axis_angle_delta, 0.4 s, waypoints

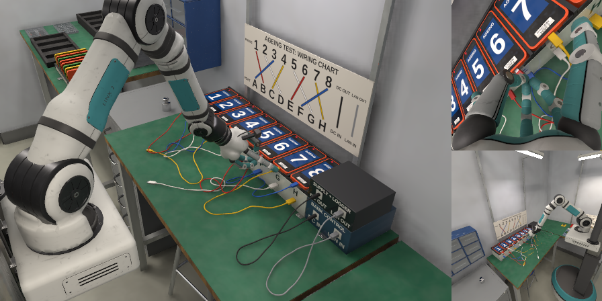R 662 215 100, 69 -8 -72, -71 15 -69, 4, tips 0 -7 144, 99 -32 140, 9 9 146, -7 8 145, -100 -32 140. Base. Camera 34 -646 861, 43 71 -57, 85 -52 -1

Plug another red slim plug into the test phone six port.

position: 0.1 0.2 0.3; rotation: 0.13 0.77 -0.63 5.1; gripper: 0.0; thumb: 0.0 0.0 0.0; index: 0.0 0.0 0.0; middle: -0.4 -0.2 -0.2; ring: 0.2 -0.2 -0.1; little: -0.5 -0.1 -0.4
base: 0.0 0.0 0.0
